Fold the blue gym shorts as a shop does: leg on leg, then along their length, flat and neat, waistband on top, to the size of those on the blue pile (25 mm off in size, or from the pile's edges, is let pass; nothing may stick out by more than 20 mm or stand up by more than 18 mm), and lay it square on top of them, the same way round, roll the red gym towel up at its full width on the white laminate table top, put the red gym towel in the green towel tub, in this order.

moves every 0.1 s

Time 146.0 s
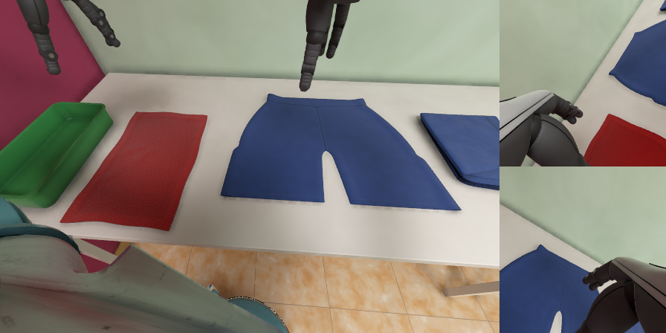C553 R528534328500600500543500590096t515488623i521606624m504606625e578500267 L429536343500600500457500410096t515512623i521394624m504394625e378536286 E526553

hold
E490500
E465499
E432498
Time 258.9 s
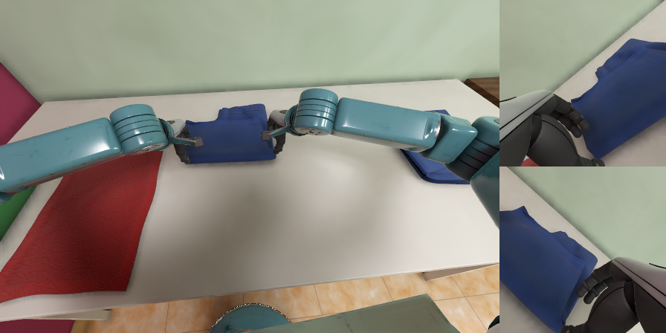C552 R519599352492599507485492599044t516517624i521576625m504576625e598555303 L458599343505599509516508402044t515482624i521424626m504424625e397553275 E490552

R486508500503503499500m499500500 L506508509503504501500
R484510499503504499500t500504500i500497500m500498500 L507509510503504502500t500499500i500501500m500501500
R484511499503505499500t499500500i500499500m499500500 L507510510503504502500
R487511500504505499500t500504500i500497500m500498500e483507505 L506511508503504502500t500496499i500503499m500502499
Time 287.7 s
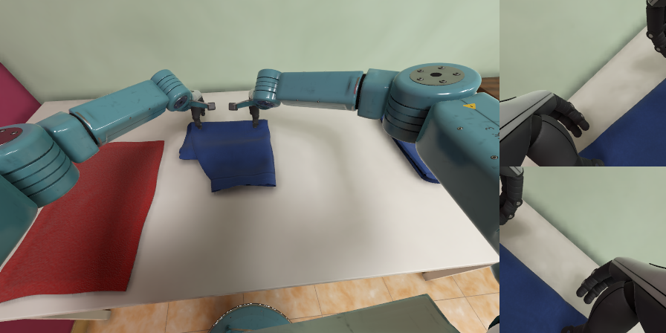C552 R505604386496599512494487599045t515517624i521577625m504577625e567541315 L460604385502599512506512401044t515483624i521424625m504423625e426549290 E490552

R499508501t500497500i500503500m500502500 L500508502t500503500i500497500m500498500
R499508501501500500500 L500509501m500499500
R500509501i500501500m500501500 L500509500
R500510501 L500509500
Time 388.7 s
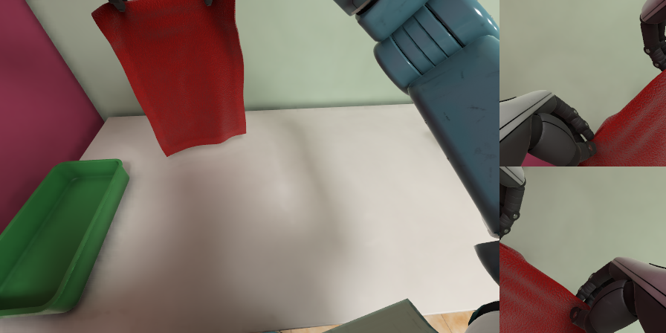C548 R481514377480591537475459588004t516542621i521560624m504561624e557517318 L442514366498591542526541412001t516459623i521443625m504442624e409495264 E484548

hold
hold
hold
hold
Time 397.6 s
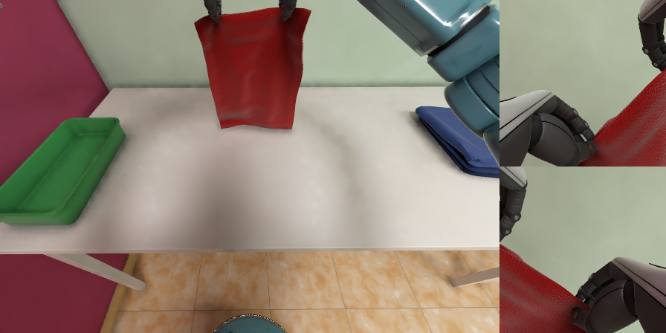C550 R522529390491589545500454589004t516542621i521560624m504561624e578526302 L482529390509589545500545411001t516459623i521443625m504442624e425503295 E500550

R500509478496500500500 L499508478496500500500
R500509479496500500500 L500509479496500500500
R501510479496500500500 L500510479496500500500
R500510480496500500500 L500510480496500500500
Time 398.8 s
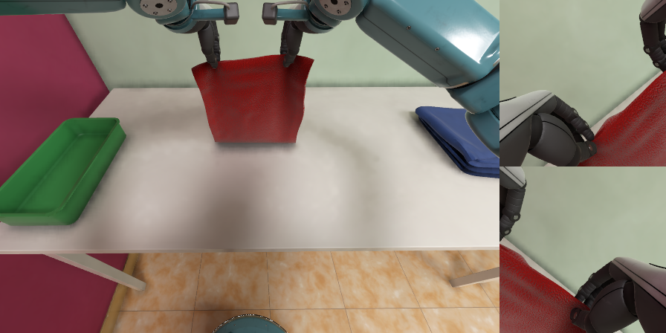C550 R522544365491596527500473596004t516541621i521559624m504561624e588533300 L482544365509596527501527404001t516459623i521443625m504443624e414503290 E500550

R500517484494500500500 L500516484494500500500
R500517485494500500500t501507498e505503498 L500517485494500500500e497500498
R500517485494500500500 L500517485494500500500
R500517485493500499500m500497499 L500517485494500500500i499509497
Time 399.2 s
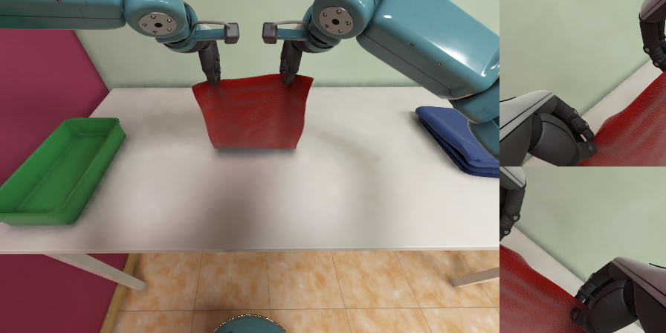C550 R522551358491598519500481598004t516541622i521559624m504561624e590536299 L482551358509598519500519402001t516459623i521443625m504443624e413503290 E500550

R500517485493500500500i500493498 L500517485493500500500
R500517485494500500500 L500517485493500500500
R501516485494500500500 L500517484494500500500
R500517484493500500500m501496499 L500517484493500500500t501488495
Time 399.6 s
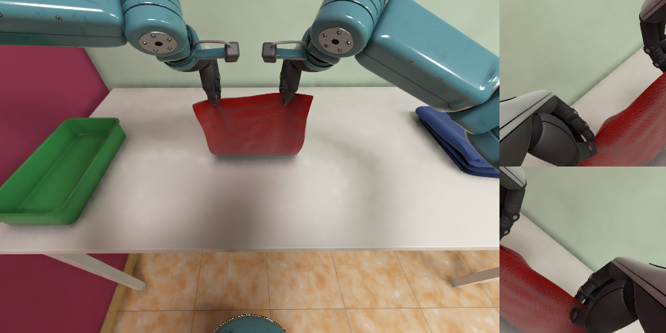C550 R522559351491599509500490600004t516541622i521559624m504561624e592539298 L482559351509599510501510400001t516460623i521444625m504443624e411505290 E500550

R500517484492500500500t501508497 L500517485492500500500
R500517485491500500500 L500516485491500500500
R500517485491500500500 L500517484491500500500
R500516484491500500500 L500517484491500500500
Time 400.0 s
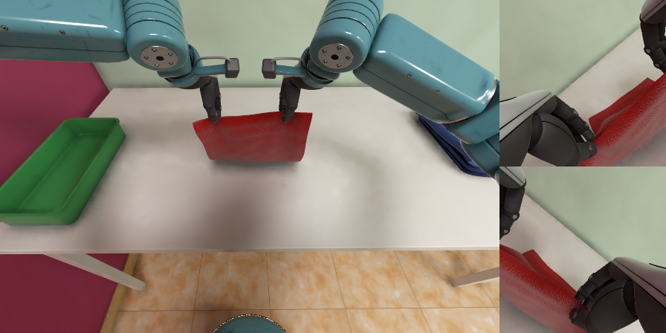C550 R522565345491600499500501600004t516541622i521559624m505560624e592542298 L482565345509600499501499400001t516460623i521444625m504443624e410508291 E500550

R500517484491500500500 L500517484491500500500e500502501
R500517485491500500500 L500517485491500500500
R500517485492499500500 L500517485492500501500t501488496
R500518485492499500500 L500518485492500501500
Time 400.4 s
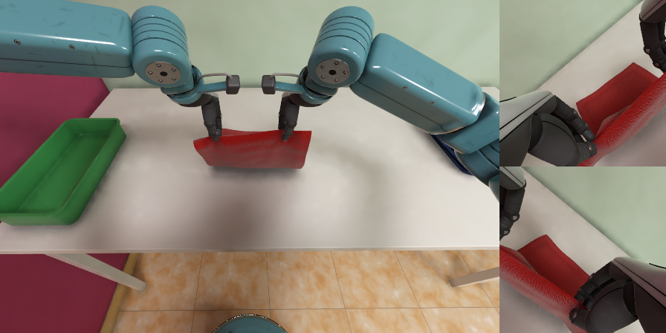C550 R522574337491598485499515599004t516541622i521559624m505560624e593546297 L482574337509598485501485401001t516460623i521444625m504443624e410510292 E500550

R500518485491500500500 L500518485491500500500
R500517485491500500500 L500518485491500500500m501503499
R500517486491500499500 L500517486491500500500
R501517487491500499500i499493498 L500517487492500500500t501487495
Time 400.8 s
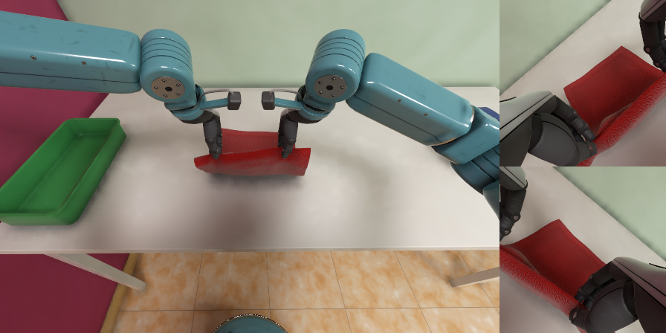C550 R522581330492596472499528596004t516540622i521558624m505560624e593550296 L482581330509596472501472404001t516460623i521444625m504443624e410513293 E500550

R500517488491500500500t501509497 L500517487492500500500
R500517488491500500500 L500516488491500500500
R500517488490500500500 L500516489490500500500
R500516489490500500500t501510497m500497499e500506500 L500516490489500500500
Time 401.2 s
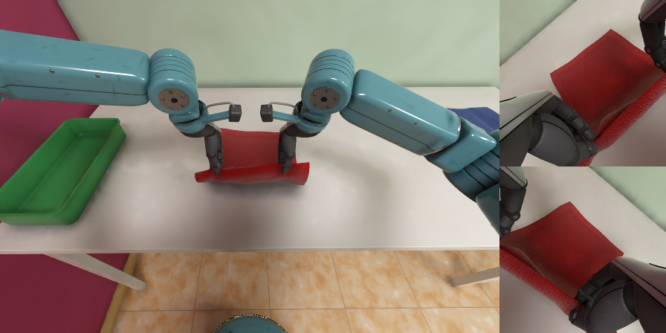C550 R522588325492591460499540591004t516540623i520558624m505559624e593554295 L482588324509591460501460408001t516460623i521444625m505444624e411518295 E500550

R500516490489500500500e499505500 L500517490488500500500e503509504
R500516491488500500500t501511496i500493498m500496499 L500517490488500500500e504509504
R500516491488500500500 L500516490489500500500e505509504
R500517491488500500500 L499516491488500500500e504513504
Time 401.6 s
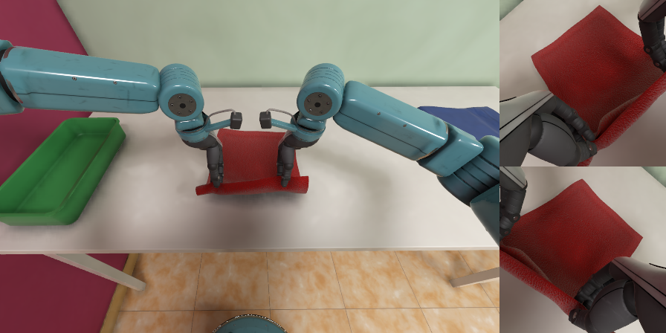C550 R522594320492583445499555583004t516540623i521558624m505559624e592556295 L482594319509583445501445417001t516460624i521444625m505444624e412521296 E500550

R500516492489500500500 L500515492488500500500
R500514492490500500500t501512496 L500514493490500500500
R501512493491500500500 L500513494491500499500
R500509496493500500500i500493498m500496499 L500510495493500500500
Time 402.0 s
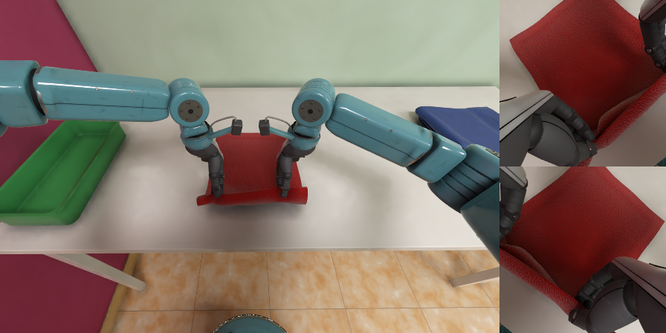C550 R522600316492574433499567574004t516539623i521557624m505559624e590560295 L482600316509573433501432426001t516460624i521444625m505444624e414528298 E500550

R500507497495500500500 L500506497495500500500
Ri500492497 L500503499
Rt501513495
hold
Rm500496498
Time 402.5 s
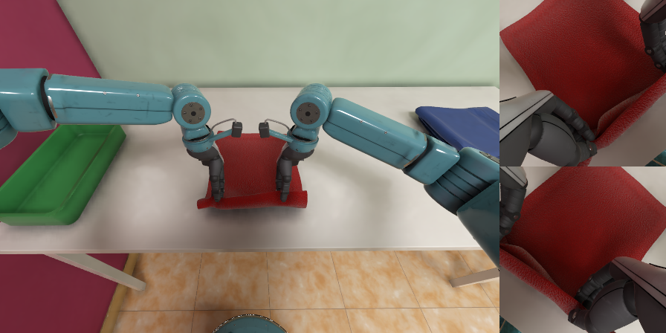C550 R522602315492571430499570571003t516539624i521557624m504558624e589561294 L482602315509570430501429429001t516460624i521444625m505444624e415529298 E500550

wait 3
R500502500 L500501500
R500504500 L500503500
R500506500 L500506500
R500507501 L500508500
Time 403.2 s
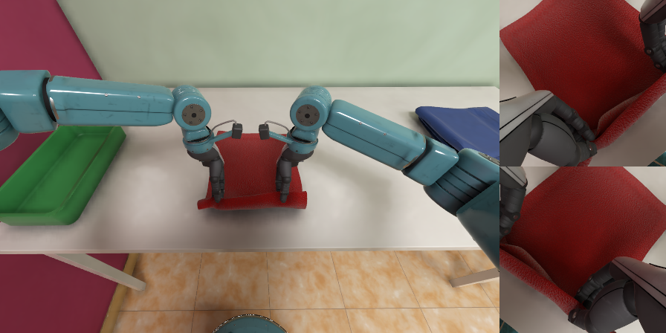C550 R522603315492571430499570571003t516539623i521557624m504558624e589561294 L482603315509571430500429429001t516460624i521444625m505444624e415530299 E500550

R500508501499500500500 L500509500
R500509501 L500509500
R500509502 L499508502
R500509504 L499508504
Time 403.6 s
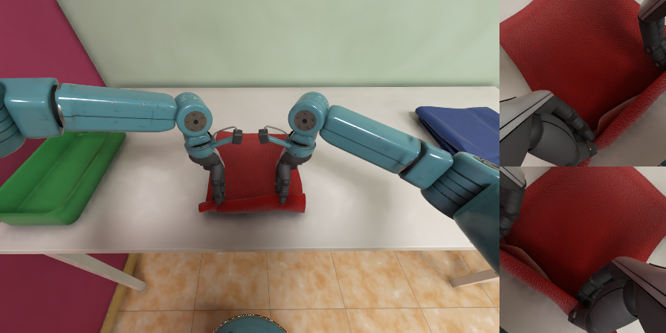C550 R522607316492570429499571570003t516539623i521557624m504558624e589563294 L482607315509570430500429429001t516460624i521444625m505444624e415532299 E500550

R500508506 L500508506
R500507508501501499500 L500507508
R500505508503501499500 L500505509502500500500
R500504508504500500500 L500504508505500500500
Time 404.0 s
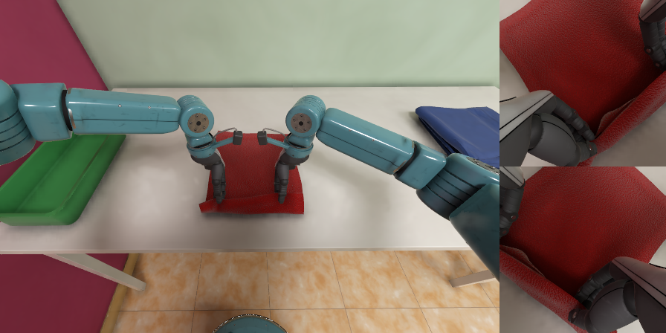C550 R522610319492571430500570572003t516539623i521557624m504558624e587564294 L482610318509571430500430429001t516460624i521444625m505444624e417534299 E500550

R500503508505500500500 L500504507505500500500
R500503507505500500500 L500503507505500500500
R500502505 L500502505
R500501504502500500500 L500500503502500500500
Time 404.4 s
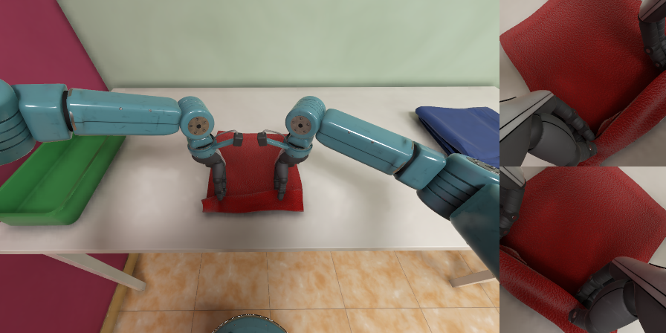C550 R522611322492575435500566576003t516539623i521557624m504559625e588564294 L482611321509576435500435424001t516460624i521444625m505444624e417534299 E500550

R500500502 L500500502
L500500501501500500500
hold
hold
